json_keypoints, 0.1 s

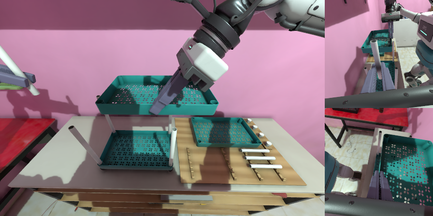R 371 17 342, 0 57 -82, 100 -2 -1, 2. L 422 362 395, 14 -90 -42, -99 -16 0, 13. Base. Head 0 40. Camera 155 0 519, 77 0 -64, 0 -100 0
{"right": {"points": [370.5, -51.0, 440.3, 359.7, 17.4, 341.7, 382.0, 17.1, 341.5]}, "left": {"points": [404.6, 469.3, 445.8, 405.3, 359.3, 395.2, 438.3, 364.6, 395.0]}, "base": [0.0, 0.0, 0.000], "head": [0.001, 0.691]}

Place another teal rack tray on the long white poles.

{"right": {"points": [358.5, -1.3, 439.4, 349.5, 67.7, 341.1, 369.5, 67.4, 341.1]}, "left": {"points": [404.5, 469.5, 445.3, 411.6, 360.4, 394.8, 431.6, 363.7, 394.7]}}
